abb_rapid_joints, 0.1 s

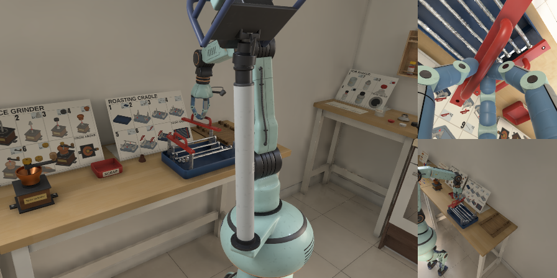R joints 29 -2 106 4 69 -118, 343 -180 1157, 1 0 -100, 4 100 0, 6, tips 0 -19 147, 6 4 146, -5 3 147. Torso joints 281. Base. Camera -364 913 1604, 47 -79 -39, -84 -54 6
MoveAbsJ [29.2,-1.8,106.0,4.4,68.7,-118.1], vmax, fine, tool0;
g_MoveTo 5.8;
Set_thumb [0.0,-19.3,146.5];
Set_index [6.4,3.6,146.0];
Set_middle [-4.9,3.5,146.5];
Set_torso [280.8];
Set_base [0.0,0.0,0.0];

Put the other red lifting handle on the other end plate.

MoveAbsJ [36.6,1.0,103.7,4.8,68.8,-119.7], vmax, fine, tool0;
g_MoveTo 0.0;
Set_thumb [0.0,-7.6,140.9];
Set_index [-6.5,-3.4,137.2];
Set_middle [8.9,-4.7,136.7];
Set_base [0.0,-0.2,0.0];
